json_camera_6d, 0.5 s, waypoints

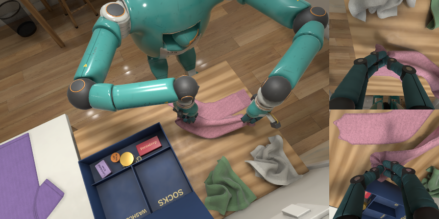R 81 28 785, 10 38 92, 86 43 -26, 0, tips 0 -8 146, 12 5 148, -12 4 146. L 323 35 757, 10 38 92, -90 42 -8, 0, tips 0 4 146, 12 -3 147, -12 -3 147. Base. Camera 852, -9 -38 -92
{"right": {"position": [0.081, 0.028, 0.785], "rotation": [0.493, -0.823, 0.283, 0.865, 0.427, -0.264], "gripper": 0.000, "thumb": [0.000, -0.008, 0.146], "index": [0.012, 0.005, 0.148], "middle": [-0.012, 0.004, 0.146]}, "left": {"position": [0.323, 0.035, 0.757], "rotation": [0.417, 0.822, -0.389, -0.904, 0.420, -0.080], "gripper": 0.000, "thumb": [0.000, 0.004, 0.146], "index": [0.012, -0.003, 0.147], "middle": [-0.012, -0.003, 0.147]}, "base": [0.000, 0.000, 0.000]}

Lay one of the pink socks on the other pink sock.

{"right": {"position": [0.081, -0.004, 0.781], "rotation": [0.494, -0.823, 0.282, 0.864, 0.429, -0.262], "gripper": 0.000, "thumb": [0.000, 0.015, 0.134], "index": [0.012, -0.015, 0.138], "middle": [-0.012, -0.011, 0.138]}, "left": {"position": [0.323, 0.003, 0.752], "rotation": [0.417, 0.823, -0.386, -0.904, 0.421, -0.079], "gripper": 0.000, "thumb": [0.000, -0.017, 0.133], "index": [0.012, 0.015, 0.138], "middle": [-0.012, 0.014, 0.138]}, "base": [0.000, 0.000, 0.000]}
